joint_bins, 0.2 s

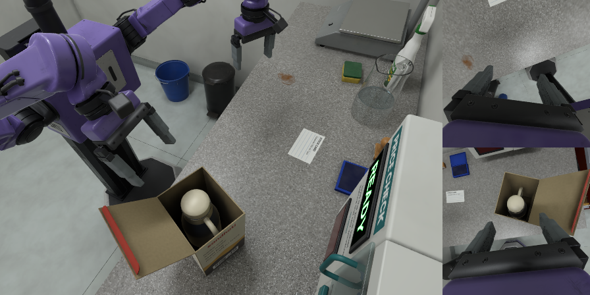R joints 146 41 63 85 80 102 6, 568 -232 310, 48 0 -88, 1 -100 0, 94. L joints 125 27 74 58 -12 -137 -131, 580 212 245, 0 0 -100, -55 -83 0, 94. Torso joints 686. Camera 838 -411 718, -32 51 -80, 88 47 -6

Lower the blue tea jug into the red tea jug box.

done
